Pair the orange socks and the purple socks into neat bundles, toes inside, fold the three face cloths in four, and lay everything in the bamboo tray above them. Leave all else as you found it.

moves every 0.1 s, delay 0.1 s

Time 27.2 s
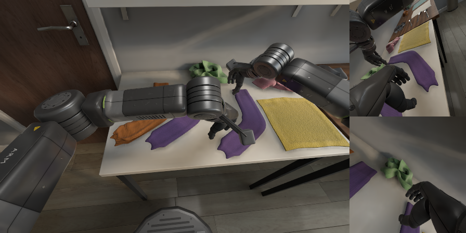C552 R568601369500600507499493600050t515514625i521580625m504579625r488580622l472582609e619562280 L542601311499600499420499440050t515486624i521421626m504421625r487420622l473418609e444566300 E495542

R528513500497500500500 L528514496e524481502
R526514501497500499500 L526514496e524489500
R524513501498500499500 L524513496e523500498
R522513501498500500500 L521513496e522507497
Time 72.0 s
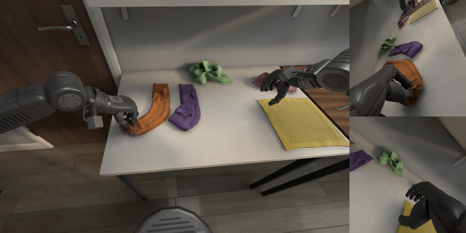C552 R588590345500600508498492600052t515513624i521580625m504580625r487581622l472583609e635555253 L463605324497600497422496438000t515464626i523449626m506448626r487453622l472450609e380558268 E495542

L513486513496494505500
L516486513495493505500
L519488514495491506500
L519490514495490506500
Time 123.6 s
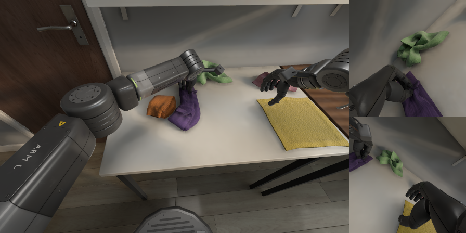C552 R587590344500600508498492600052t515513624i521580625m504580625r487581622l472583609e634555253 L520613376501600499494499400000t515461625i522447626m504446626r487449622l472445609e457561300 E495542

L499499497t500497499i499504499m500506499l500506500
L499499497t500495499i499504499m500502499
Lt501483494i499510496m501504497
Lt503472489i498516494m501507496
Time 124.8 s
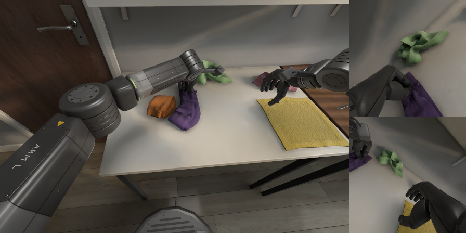C552 R587590344500600508498492600052t515513624i521580625m504580625r487581622l472583609e634555253 L520613376501600499494499400000t515457625i522446627m503450625r487453621l472451609e456561300 E495542

hold
hold
hold
hold
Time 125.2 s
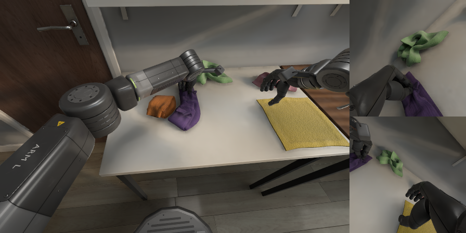C552 R587590344500600508498492600052t515513624i521580625m504580625r487581622l472583609e634555253 L520613376501600499494499400000t515457625i522446627m503450625r487453621l472451609e456561300 E495542

hold
hold
hold
hold
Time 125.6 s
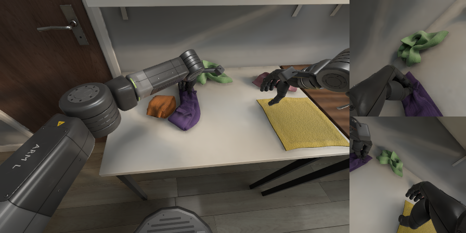C552 R587590344500600508498492600052t515513624i521580625m504580625r487581622l472583609e634555253 L520613376501600499494499400000t515457625i522446627m503450625r487453621l472451609e456561300 E495542

hold
hold
hold
hold
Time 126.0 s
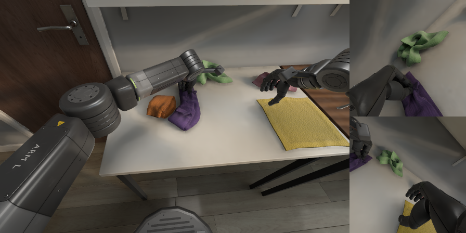C552 R587590344500600508498492600052t515513624i521580625m504580625r487581622l472583609e634555253 L520613376501600499494499400000t515457625i522446627m503450625r487453621l472451609e456561300 E495542

hold
hold
hold
hold
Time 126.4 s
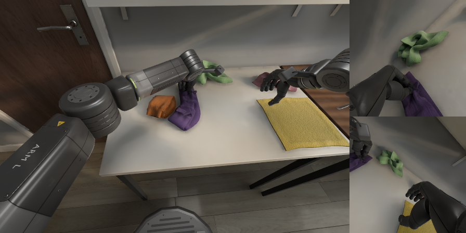C552 R587590344500600508498492600052t515513624i521580625m504580625r487581622l472583609e634555253 L520613376501600499494499400000t515457625i522446627m503450625r487453621l472451609e456561300 E495542

hold
hold
hold
hold
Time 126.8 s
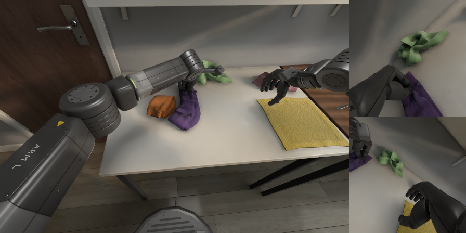C552 R587590344500600508498492600052t515513624i521580625m504580625r487581622l472583609e634555253 L520613376501600499494499400000t515457625i522446627m503450625r487453621l472451609e456561300 E495542

hold
hold
hold
hold
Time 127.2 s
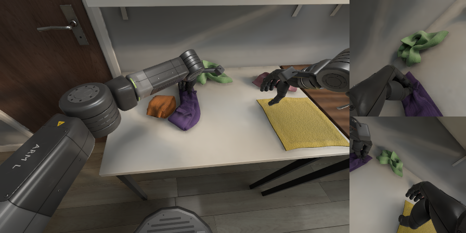C552 R587590344500600508498492600052t515513624i521580625m504580625r487581622l472583609e634555253 L520613376501600499494499400000t515457625i522446627m503450625r487453621l472451609e456561300 E495542

hold
hold
hold
hold
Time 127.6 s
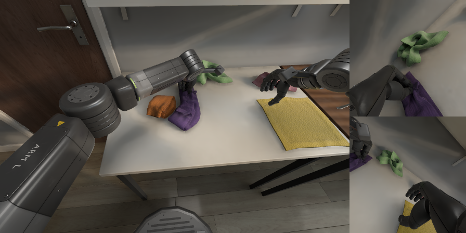C552 R587590344500600508498492600052t515513624i521580625m504580625r487581622l472583609e634555253 L520613376501600499494499400000t515457625i522446627m503450625r487453621l472451609e456561300 E495542

hold
hold
hold
hold
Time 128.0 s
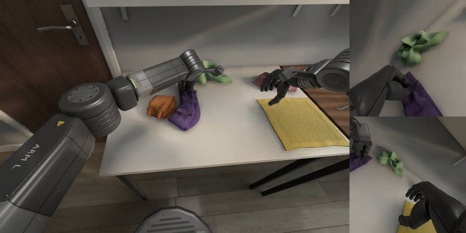C552 R587590344500600508498492600052t515513624i521580625m504580625r487581622l472583609e634555253 L520613376501600499494499400000t515457625i522446627m503450625r487453621l472451609e456561300 E495542

hold
hold
L499494497502501500500e497495501
L500489495504501500500e492492502
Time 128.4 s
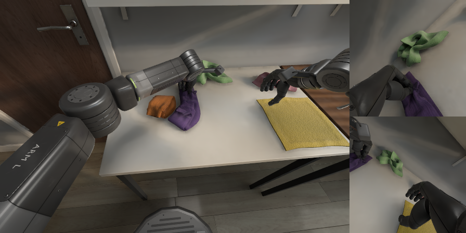C552 R587590344500600508498492600052t515513624i521580625m504580625r487581622l472583609e634555253 L520613375500600500493500400000t515457625i522446627m503450625r487453621l472451609e456560300 E495542

L499484492506501500500
L499484490506501500500
L499482489507502500500
L499483487507502500500
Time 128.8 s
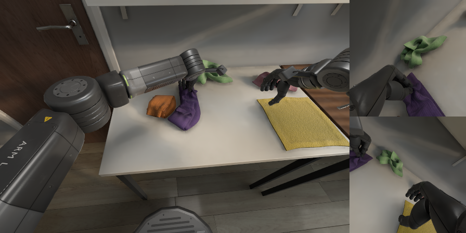C552 R587589344500600508498492600052t515513624i521580625m504580625r487581622l472583609e634555253 L520606372500600508492508401000t515457625i522446627m503450625r487453621l472451609e450557301 E495542

L499484485508503499500
L498485484508503499500
L497485481509503499500
L497485478509504499500
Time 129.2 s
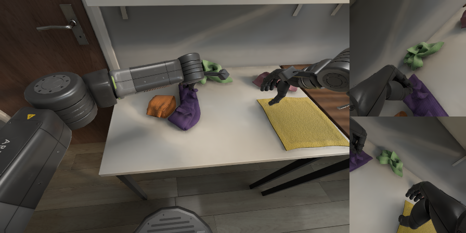C552 R587589344500600508498492600052t515513624i521580625m504580625r487581622l472583609e634555253 L519601367502598520488520403000t515457624i522446627m503450626r487453621l472451609e442555301 E495542

L497486475510505498500
L496488475510505498500e480496498
L496491474510505498500
L495495474510505498500
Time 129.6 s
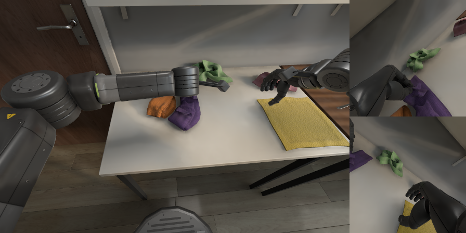C552 R587589344500600508498492600052t515513624i521580625m504580625r487581622l472583609e634555253 L518596358506594533482533407000t515457624i522446627m503450626r487453621l472451609e433554300 E495542

L494499474510505498500
L494502474510505498500
L493504474510505497500e484509496
L493506475511505497500e483510495
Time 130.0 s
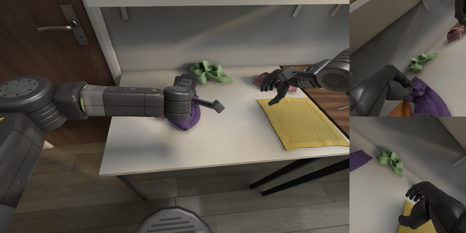C552 R587590344500600508498492600052t515513624i521580625m504580625r487581622l472583609e634555253 L517597349511589545477547414000t515457624i522447627m503450626r487453621l472451609e426557299 E495542

L492507476510505497500
L493508478509505497500
L492509480508505497500
L493510482508504498500
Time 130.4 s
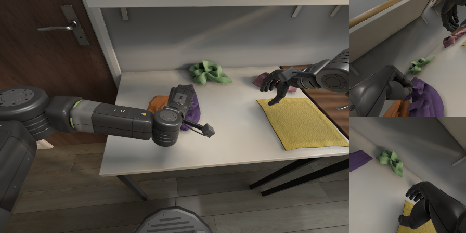C552 R587590344500600508498492600052t515513624i521580625m504580625r487581622l472583609e634555253 L514600341518581555474558423000t515457624i522447627m503450626r487453621l472451609e420563296 E495542

L494510485507504498500
L494511487506503498500e492512495
L494512490505503498500e493510495
L495511491504502498500
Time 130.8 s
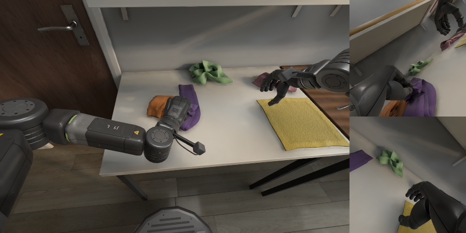C552 R587590344500600508498492600052t515513624i521580625m504580625r487581622l472583609e634555253 L512604336523576561472565429000t515457624i522447627m503450626r487453621l472451609e416568294 E495542

L496507495
L498502497501501499500
hold
hold
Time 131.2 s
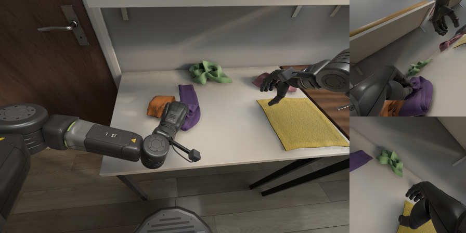C552 R587590345500600508498492600052t515513624i521580625m504580625r487581622l472583609e634555253 L512606335525574562472567431000t515457624i522447627m503450626r487453621l472451609e415570293 E495542

hold
hold
hold
hold
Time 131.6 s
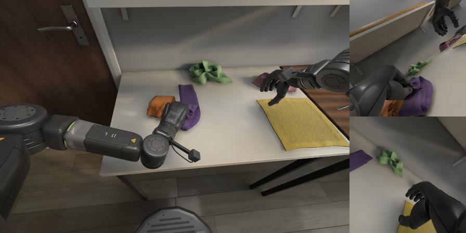C552 R587590345500600508498492600052t515513624i521580625m504580625r487581622l472583609e634555253 L512606335525574562472567431000t515457624i522447627m503450626r487453621l472451609e415570293 E495542

hold
hold
hold
hold
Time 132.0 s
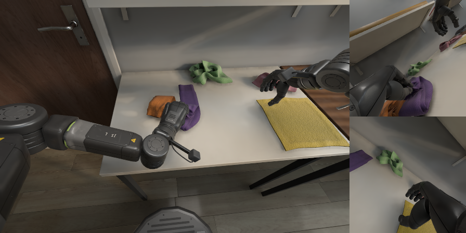C552 R587590345500600508498492600052t515513624i521580625m504580625r487581622l472583609e634555253 L512606335525574562472567431000t515457624i522447627m503450626r487453621l472451609e415570293 E495542

hold
hold
hold
hold
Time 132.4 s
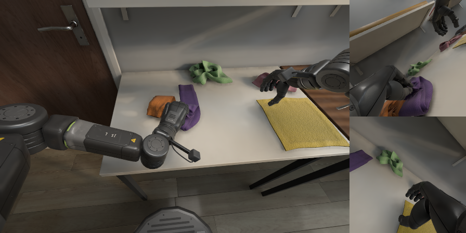C552 R587590345500600508498492600052t515513624i521580625m504580625r487581622l472583609e634555253 L512606335525574562472567431000t515457624i522447627m503450626r487453621l472451609e415570293 E495542

hold
hold
hold
hold
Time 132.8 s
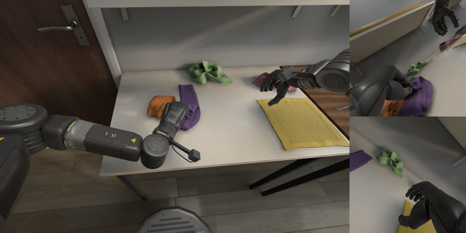C552 R587590345500600508498492600052t515513624i521580625m504580625r487581622l472583609e634555253 L512606335525574562472567431000t515457624i522447627m503450626r487453621l472451609e415570293 E495542

hold
hold
hold
hold
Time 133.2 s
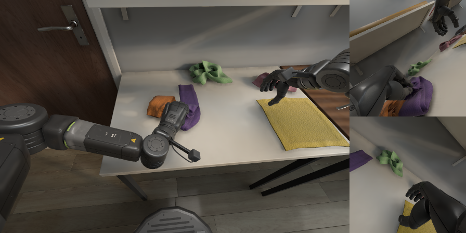C552 R587590345500600508498492600052t515513624i521580625m504580625r487581622l472583609e634555253 L512606335525574562472567431000t515457624i522447627m503450626r487453621l472451609e415570293 E495542

hold
hold
hold
hold
